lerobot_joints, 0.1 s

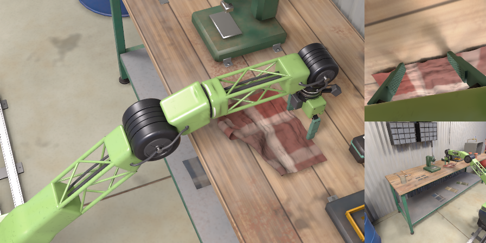R joints 0 46 41 0 93 -3, 1050 -3 898, 0 0 -100, 5 -100 0, 104. Torso joints 248. Base. Camera 388 -776 2168, 21 56 -80, 94 -35 0
{"j1.pos": 0.2, "j2.pos": 46.4, "j3.pos": 40.7, "j4.pos": 0.0, "j5.pos": 92.7, "j6.pos": -3.2, "grip.pos": 100, "t1.pos": 247.8, "forward.pos": 0.0, "left.pos": 0.0, "turn_left.pos": 0.0}

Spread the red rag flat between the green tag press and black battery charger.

{"j1.pos": 0.2, "j2.pos": 45.0, "j3.pos": 44.0, "j4.pos": -0.2, "j5.pos": 90.8, "j6.pos": -3.2, "grip.pos": 100, "t1.pos": 247.7, "forward.pos": 0.0, "left.pos": 0.1, "turn_left.pos": 0.0}
